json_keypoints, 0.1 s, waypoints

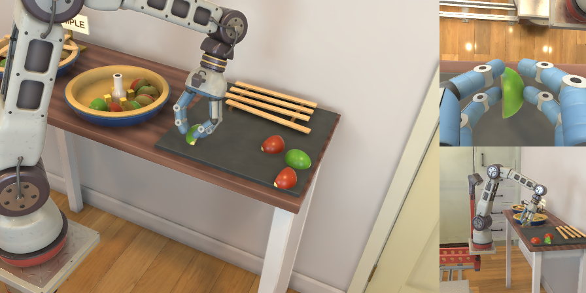R 596 -287 86, -43 7 -90, -5 99 10, 13, tips 19 -15 145, 18 14 145, -18 19 146, -18 -20 147. Base. Camera -177 -669 683, 75 30 -60, 42 -91 7
{"arm": {"points": [648.3, -295.4, 193.5, 597.2, -303.4, 84.0, 595.6, -270.6, 87.2], "thumb": [18.7, -15.4, 145.0], "index": [18.4, 13.6, 144.8], "middle": [-18.4, 19.4, 146.4], "ring": [-18.4, -20.1, 146.5]}, "base": [0.0, 0.0, 0.000]}

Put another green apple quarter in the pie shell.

{"arm": {"points": [648.9, -295.9, 194.6, 596.8, -302.9, 85.6, 595.6, -270.8, 88.9], "thumb": [18.7, -15.3, 145.6], "index": [18.4, 13.2, 144.7], "middle": [-18.4, 12.9, 145.0], "ring": [-18.4, -15.0, 145.0]}, "base": [0.0, -0.3, 0.000]}
